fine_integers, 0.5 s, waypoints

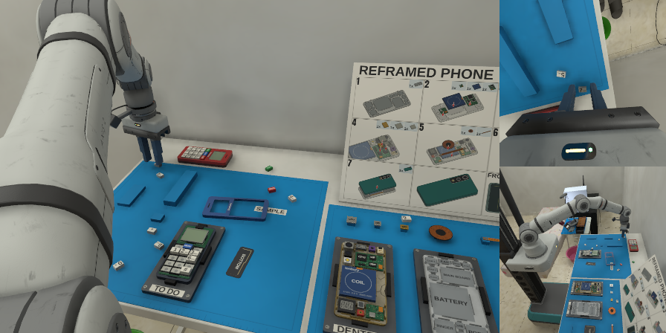R 704 336 31, 0 1 -100, 18 98 1, 28. Camera 0 -168 518, 80 27 -54, 29 -96 -6
70379,33619,3131,2910,31264,88,2803

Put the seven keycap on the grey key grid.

71419,33238,1670,3394,31230,72,2803
